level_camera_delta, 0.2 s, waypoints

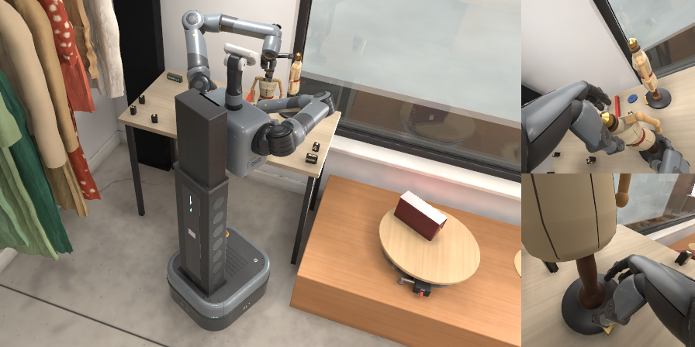R 142 1398 1830, -25 83 49, 93 6 37, 42, tips 18 5 123, 27 82 124, 6 44 74, -13 41 66. L 126 1094 1859, 0 100 3, 8 3 -100, 70, tips 17 -3 124, 27 -89 125, 6 -89 125, -13 -40 66. Base. Camera 1428, 5 68 73, 100 -8 0

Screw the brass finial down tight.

R501508499498501500499t498501500i500502500m500500499r500500499 L501501501500500500501t500500500i500500500m500500500r500500501 B500500500
